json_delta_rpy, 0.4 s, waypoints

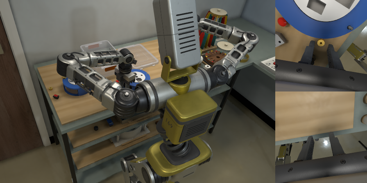R 370 -310 986, 0 0 -100, 11 -99 1, 37. L 347 86 873, 0 0 -100, -96 -29 0, 31. Base. Camera -512 498 1705, 65 -38 -66, -44 -89 7

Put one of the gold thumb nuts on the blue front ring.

{"right": {"position": {"x": 0.1, "y": 0.1, "z": -0.1}}, "left": {"position": {"x": 0.2, "y": 1.0, "z": -22.9}, "rotation": {"roll": 0.0, "pitch": 0.1, "yaw": 8.6}}}
